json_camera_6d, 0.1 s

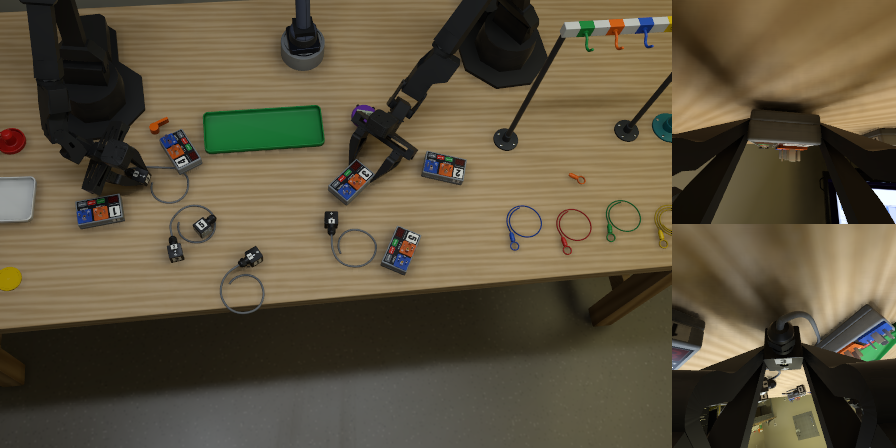R -403 -99 1520, 58 36 73, 34 -92 18, 27. L 56 -114 1570, -51 81 30, 79 58 -20, 55. Camera 1412, 7 -40 -92
{"right": {"position": [-0.403, -0.099, 1.520], "rotation": [-0.739, -0.140, 0.659, 0.338, -0.923, 0.183], "gripper": 0.027}, "left": {"position": [0.056, -0.114, 1.570], "rotation": [0.332, -0.133, 0.934, 0.792, 0.577, -0.200], "gripper": 0.055}}

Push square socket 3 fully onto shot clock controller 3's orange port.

{"right": {"position": [-0.397, -0.093, 1.493], "rotation": [-0.738, -0.135, 0.661, 0.336, -0.923, 0.187], "gripper": 0.023}, "left": {"position": [0.054, -0.117, 1.540], "rotation": [0.338, -0.096, 0.936, 0.792, 0.567, -0.228], "gripper": 0.050}}
